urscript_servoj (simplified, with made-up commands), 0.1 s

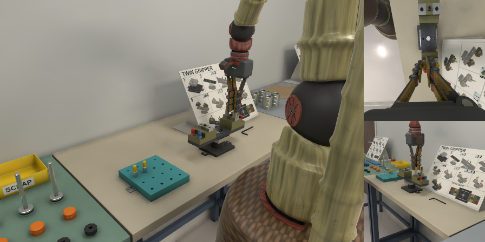R joints 48 9 32 95 0 44 52, 392 -399 161, 1 -1 -100, 98 -17 1, 12. Torso joints 262. Camera -35 507 504, 55 -74 -38, -80 -60 1
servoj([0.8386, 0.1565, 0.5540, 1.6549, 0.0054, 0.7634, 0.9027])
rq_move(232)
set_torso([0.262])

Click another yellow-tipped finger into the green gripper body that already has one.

servoj([0.8384, 0.1566, 0.5537, 1.6548, 0.0040, 0.7649, 0.9043])
rq_move(206)
